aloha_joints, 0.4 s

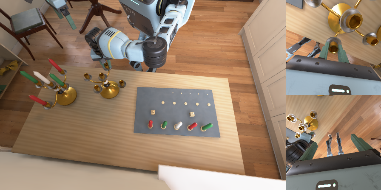R joints 125 21 -71 85 -79 114 -111, 489 -93 404, 0 0 -100, 0 -100 0, 110. L joints 118 27 -98 105 92 -83 127, 460 89 181, 2 1 -100, 76 -65 1, 28. Torso joints 444. Base. Camera 659 614 837, -29 -31 -91, -69 72 -3
[2.053, 0.477, -1.716, 1.835, 1.607, -1.456, 2.220, 0.26, 2.184, 0.360, -1.236, 1.490, -1.378, 1.990, -1.935, 1.00, 0.444, 0.000, 0.000, 0.000]

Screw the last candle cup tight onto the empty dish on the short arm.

[2.036, 0.476, -1.694, 1.830, 1.595, -1.474, 1.536, 0.16, 2.184, 0.361, -1.236, 1.489, -1.378, 1.991, -1.937, 1.00, 0.443, 0.000, 0.000, 0.000]
